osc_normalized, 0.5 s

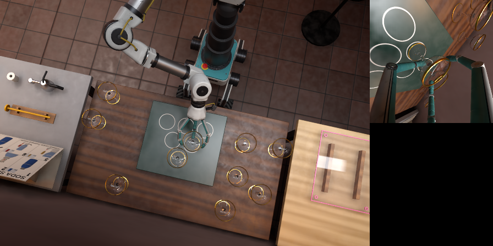R 626 14 131, 66 10 -74, 74 10 67, 73, tips 0 -27 199, 44 25 199, -44 25 200. Base. Camera 778 32 1517, -16 -5 -99, -28 96 -1

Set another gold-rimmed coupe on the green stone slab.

[0.011, -0.008, -0.049, 0.005, -0.009, -0.002, 0.33, 0.000, 0.000, 0.000, 0.000, 0.000, 0.000, 0.000, 0.000, 0.000, 0.000, 0.000, 0.000]
